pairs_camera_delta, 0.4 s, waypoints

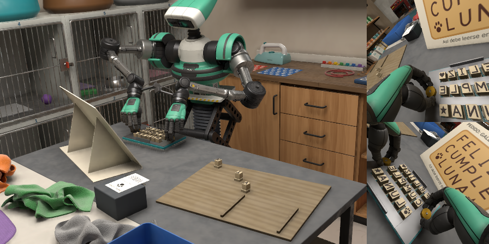R -202 30 1932, 13 96 26, -26 29 -92, 21, tips 15 29 125, 24 65 126, 7 65 126, -10 40 66, -22 40 59. L -49 59 1811, -2 96 29, 26 -28 93, 21, tips 15 -28 125, 24 -65 126, 6 -64 126, -10 -41 66, -22 -39 59. Base. Camera 667, -6 -95 -32

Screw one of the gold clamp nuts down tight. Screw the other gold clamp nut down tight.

R: position x=+1 y=+0 z=+1 rotation rx=+0.1 ry=+0.0 rz=+0.0 grip=-17 thumb thumb_x=+4 thumb_y=+30 thumb_z=-13 index index_x=-3 index_y=-14 index_z=-6 middle middle_x=-1 middle_y=-14 middle_z=-7 ring ring_x=+0 ring_y=+0 ring_z=-3 little little_x=+1 little_y=+1 little_z=-3 | L: position x=+0 y=+1 z=+2 grip=-18 thumb thumb_x=+4 thumb_y=-32 thumb_z=-14 index index_x=-2 index_y=+14 index_z=-6 middle middle_x=-1 middle_y=+13 middle_z=-8 ring ring_x=+0 ring_y=+0 ring_z=-5 little little_x=+1 little_y=+0 little_z=-3 | base forward=+0 left=+0 turn_left=+0.0
